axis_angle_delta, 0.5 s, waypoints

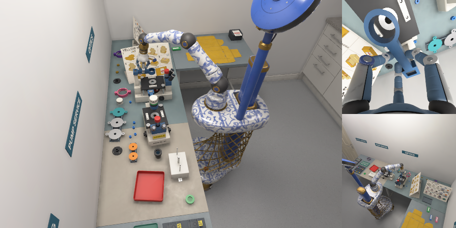R 538 -339 1068, 12 0 -99, 85 51 11, 24, tips 0 -20 146, 21 11 147, -16 6 145. Base. Camera 524 1031 2093, -10 -66 -75, -99 14 0

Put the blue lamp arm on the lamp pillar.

position: 0.1 0.0 -0.5; rotation: 0.15 0.99 0.01 0.3; gripper: 0.9; thumb: 0.0 0.5 -0.2; index: -1.4 -0.7 -0.6; middle: 1.0 0.0 -0.3
base: 0.0 0.0 0.0
